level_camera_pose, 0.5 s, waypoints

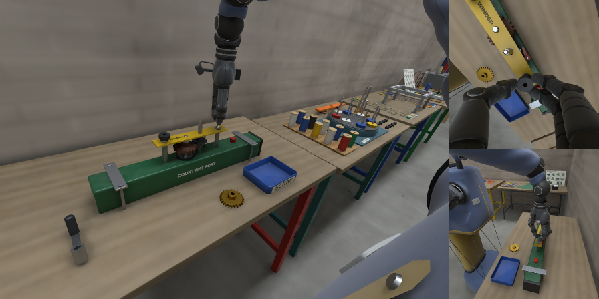R 12 268 664, 0 100 0, -5 0 100, 22, tips 0 -23 176, 15 22 177, -15 20 177. Camera 472, 6 51 86, 99 -11 0
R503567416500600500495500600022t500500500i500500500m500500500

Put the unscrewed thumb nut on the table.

R499569396500600500563500577006t500515494i500487496m500488496
